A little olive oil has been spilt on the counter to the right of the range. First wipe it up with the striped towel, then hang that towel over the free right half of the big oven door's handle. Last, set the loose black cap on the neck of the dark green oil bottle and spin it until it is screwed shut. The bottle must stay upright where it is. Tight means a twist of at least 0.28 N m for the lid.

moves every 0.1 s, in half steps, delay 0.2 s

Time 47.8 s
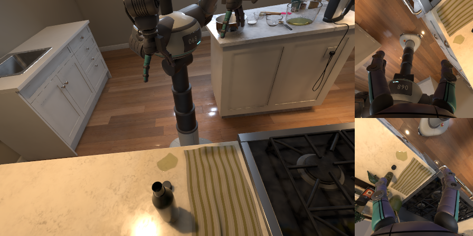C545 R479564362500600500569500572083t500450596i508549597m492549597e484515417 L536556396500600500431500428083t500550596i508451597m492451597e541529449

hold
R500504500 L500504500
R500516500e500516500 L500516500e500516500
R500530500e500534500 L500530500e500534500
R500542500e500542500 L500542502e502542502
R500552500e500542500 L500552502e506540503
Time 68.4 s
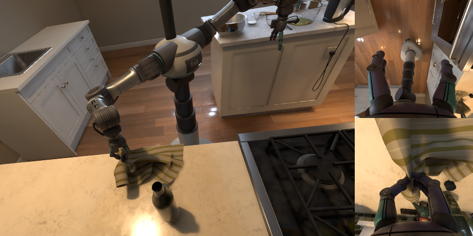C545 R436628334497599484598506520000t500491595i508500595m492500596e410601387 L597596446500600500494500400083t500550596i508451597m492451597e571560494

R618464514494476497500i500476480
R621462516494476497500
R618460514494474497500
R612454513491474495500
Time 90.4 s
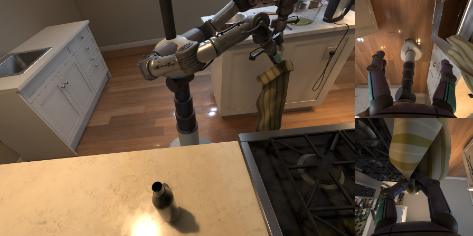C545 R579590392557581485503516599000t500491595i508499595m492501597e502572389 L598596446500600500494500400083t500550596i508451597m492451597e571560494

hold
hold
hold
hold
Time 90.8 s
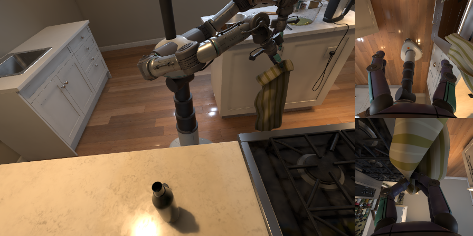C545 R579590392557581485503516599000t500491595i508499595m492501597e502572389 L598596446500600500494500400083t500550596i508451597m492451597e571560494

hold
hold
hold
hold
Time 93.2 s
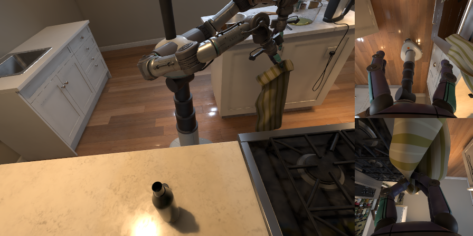C545 R579590392557581485503516599000t500491595i508499595m492501597e502572389 L598596446500600500494500400083t500550596i508451597m492451597e571560494

hold
hold
hold
hold
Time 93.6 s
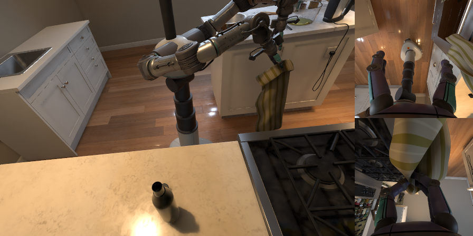C545 R579590392557581485503516599000t500491595i508499595m492501597e502572389 L598596446500600500494500400083t500550596i508451597m492451597e571560494

hold
R499504492498500500500
R500508480496500500500
R500514464494502499500
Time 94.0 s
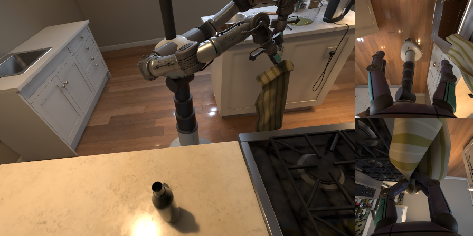C545 R579590392557581485503516599000t500491595i508499595m492501597e502572389 L598596446500600500494500400083t500550596i508451597m492451597e571560494

R500518450491502495500
R501518441489502493500
R501516437489504491500
R499510438486504487500e485520474
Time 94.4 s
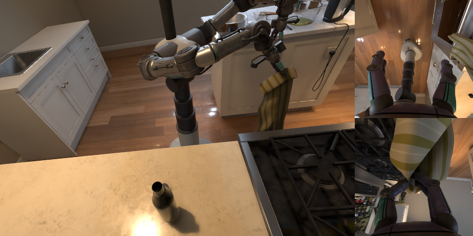C545 R579594383559578480504521598000t500491595i508499595m492501597e501574387 L598596446500600500494500400083t500550596i508451597m492451597e571560494

R499508436484504488500
R501506437484504486500
R501504443484504486500
R500502450484502486500
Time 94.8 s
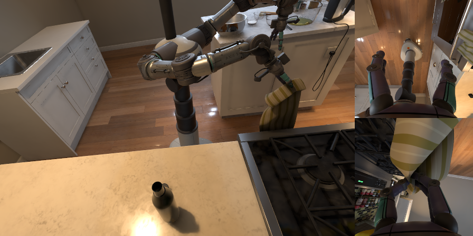C545 R579596368565570470510531595000t500491595i508499595m492501597e498578382 L598596446500600500494500400083t500550596i508451597m492451597e571560494

R499500454484502488500
R498500464489502491500
R499500478493502493500
R501500490
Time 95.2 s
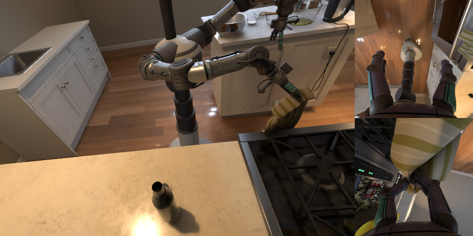C545 R580597358570561462515539591000t500492594i508499595m492501597e495580378 L598596446500600500494500400083t500550596i508451597m492451597e571560494

R500498496
hold
hold
hold
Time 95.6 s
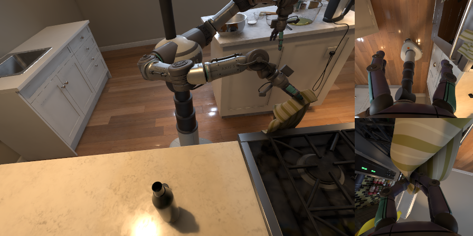C545 R580597355571558460517541590000t500492594i508499595m492501597e494581378 L598596446500600500494500400083t500550596i508451597m492451597e571560494

hold
hold
hold
R500494500
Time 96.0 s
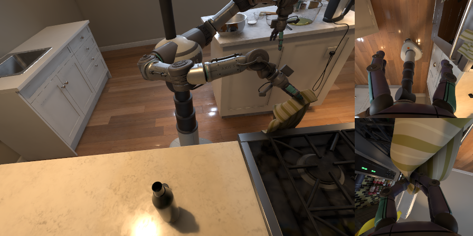C545 R580597355571558460517541590000t500492594i508499595m492501597e494581378 L598596446500600500494500400083t500550596i508451597m492451597e571560494

R500488500498500498500
R500482502498500496500
R498478500498500496500
R498480500498500496500
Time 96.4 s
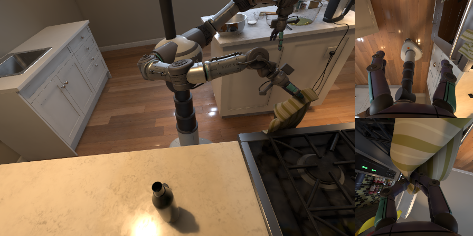C545 R580595355572557460517542589000t500492594i508499595m492501597e494580378 L598596446500600500494500400083t500550596i508451597m492451597e571560494

R500484500
hold
hold
hold
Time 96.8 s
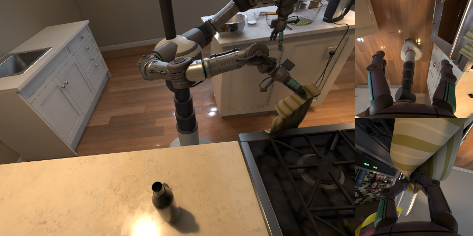C545 R580591355573555459518543589000t500492594i508499595m492501597e494578378 L598596446500600500494500400083t500550596i508451597m492451597e571560494

hold
hold
hold
hold
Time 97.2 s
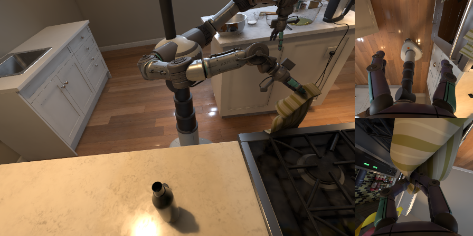C545 R580591355573555459518543589000t500492594i508499595m492501597e494578378 L598596446500600500494500400083t500550596i508451597m492451597e571560494

hold
R499500506502500502500
R499502512504500504500
R499504522507498505500
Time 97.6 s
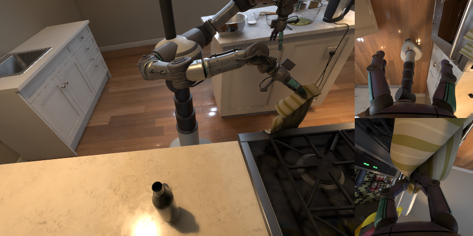C545 R580591355573555459518542589000t500492594i508499595m492501597e494578378 L598596446500600500494500400083t500550596i508451597m492451597e571560494

R499504530509496509500
R500506532511498511500e511502509
R500506532509498511500
R499506524507498509500
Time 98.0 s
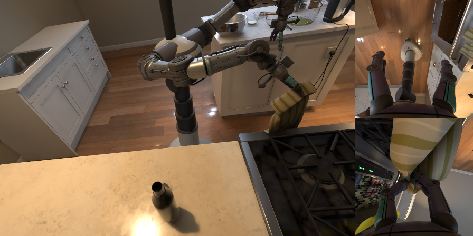C545 R580592359571560463515539591000t500492594i508499595m492501597e495577379 L598596446500600500494500400083t500550596i508451597m492451597e571560494

R498502514505498505500
R499500506
R500500502502500500500
hold
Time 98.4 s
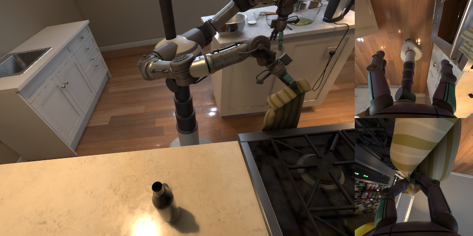C545 R579594365567567467511534593000t500492594i508499595m492501597e496577381 L598596446500600500494500400083t500550596i508451597m492451597e571560494

hold
hold
hold
hold
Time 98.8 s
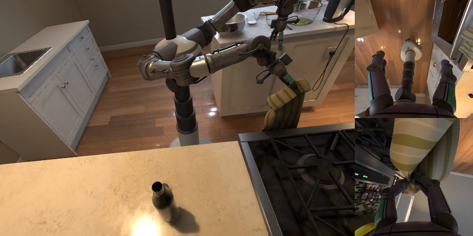C545 R580594365567567468511533594000t500492594i508499595m492501597e497578381 L598596446500600500494500400083t500550596i508451597m492451597e571560494

hold
R498504498
R500512496500500502500
R499522494
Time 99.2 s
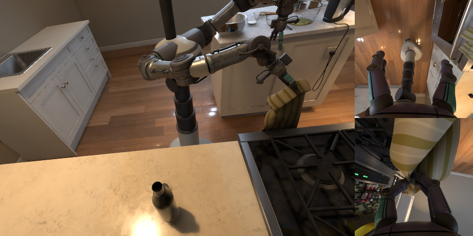C545 R580594365567567468511533594000t500492594i508499595m492501597e497578381 L598596446500600500494500400083t500550596i508451597m492451597e571560494

R499532492498500502500
R499538490498500502500
R501542494500500504500
R500548500503500506500
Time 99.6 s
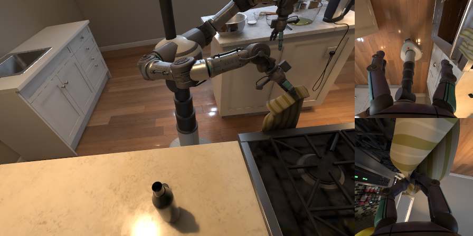C545 R579600363566568468511534593000t500492594i508499595m492501597e496579380 L598596446500600500494500400083t500550596i508451597m492451597e571560494

R498554504503500508500e508526497
R499554506505500507500e506532497
R501554510507500507500
R500556516507500509500
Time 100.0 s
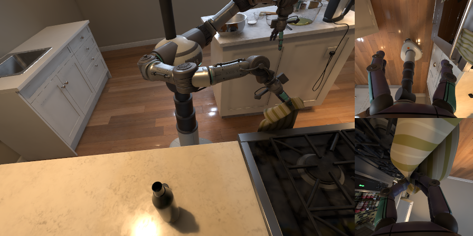C545 R579611363563571469510533594000t500492594i508499595m492501597e497584379 L598596446500600500494500400083t500550596i508451597m492451597e571560494

R499556522507498511500
R499554528509498511500
R499550530509498511500
R499540524507498509500
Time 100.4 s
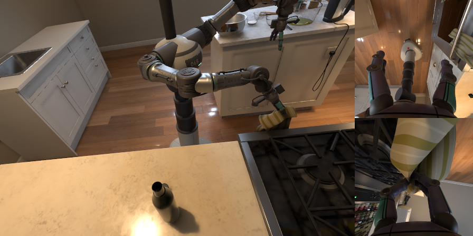C545 R579622366558577473507528596000t500492594i508499595m492501597e499590380 L598596446500600500494500400083t500550596i508451597m492451597e571560494

R500524516505500505500m500473477
R499510508502500504500
hold
hold
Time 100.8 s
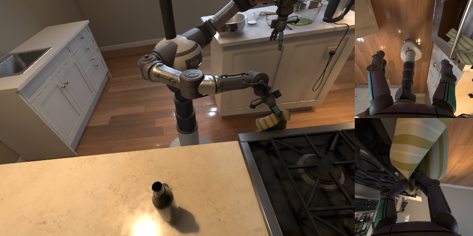C545 R579631372553582478505523597000t500492594i508499595m492501597e501593382 L598596446500600500494500400083t500550596i508451597m492451597e571560494

R500500500
hold
hold
hold
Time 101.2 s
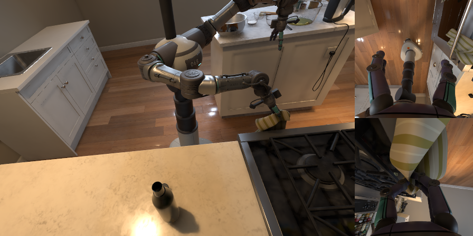C545 R579631372553582478505523597000t500492594i508499595m492501597e501593382 L598596446500600500494500400083t500550596i508451597m492451597e571560494

hold
hold
hold
hold
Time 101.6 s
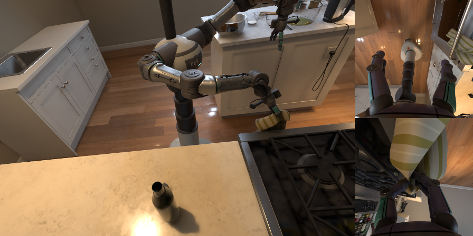C545 R579631372553582478505523597000t500492594i508499595m492501597e501593382 L598596446500600500494500400083t500550596i508451597m492451597e571560494

hold
hold
hold
hold
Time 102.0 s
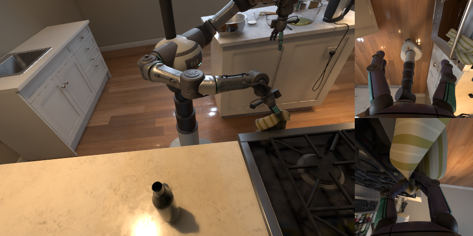C545 R579631372553582478505523597000t500492594i508499595m492501597e501593382 L598596446500600500494500400083t500550596i508451597m492451597e571560494

R498500502
R499510506
R499522512502500502500
R499538524504500502500
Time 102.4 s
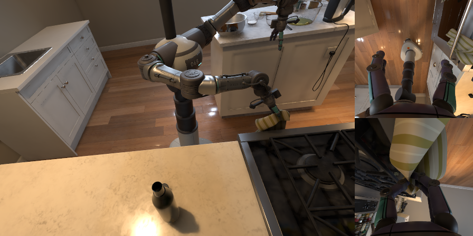C545 R579632372553582478504523597000t500492594i508499595m492501597e501593382 L598596446500600500494500400083t500550596i508451597m492451597e571560494

R498548536506498503500e503530506
R496548553506498503500
R496542567508498501500
R493536575510496499500
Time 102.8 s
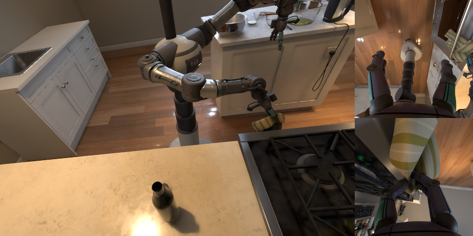C545 R579639377552584481504520598000t500492594i508499595m492501597e502597383 L598596446500600500494500400083t500550596i508451597m492451597e571560494

R493532579510496499500
R493538575508498499500
R493548565508498499500e508534517
R494558555508498499500
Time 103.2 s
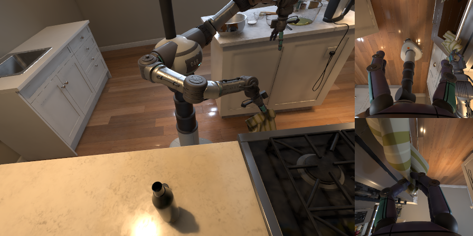C545 R578649395552585488501513599000t500492594i508499595m492501597e503601385 L598596446500600500494500400083t500550596i508451597m492451597e571560494

R493568543506498499500
R492572533504498500500
R493570523
R493564509e501542522
